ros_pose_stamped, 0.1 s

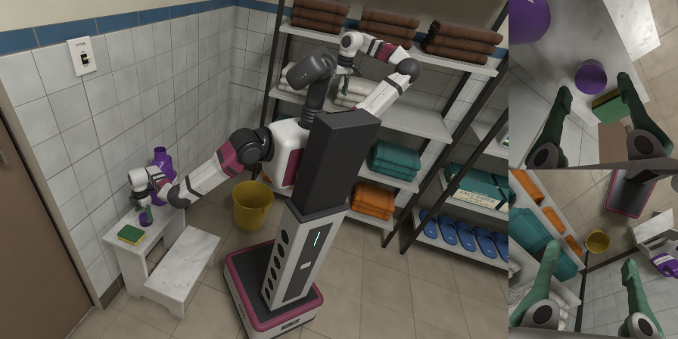R 270 -287 1092, 0 0 -100, 0 100 0, 100. L 320 540 564, 1 0 -100, -91 -42 0, 75. Camera -589 557 1512, 68 -40 -61, -42 -90 12
right_pose: {position: {x: 0.2705, y: -0.2873, z: 1.0917}, orientation: {x: 0.000, y: 1.000, z: 0.000, w: 0.000}}
right_gripper: {position: 0.1000}
left_pose: {position: {x: 0.3204, y: 0.5404, z: 0.5638}, orientation: {x: -0.843, y: 0.537, z: -0.004, w: 0.000}}
left_gripper: {position: 0.0754}

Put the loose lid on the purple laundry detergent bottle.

left_pose: {position: {x: 0.3244, y: 0.5370, z: 0.5427}, orientation: {x: -0.843, y: 0.537, z: 0.000, w: 0.002}}
left_gripper: {position: 0.0704}
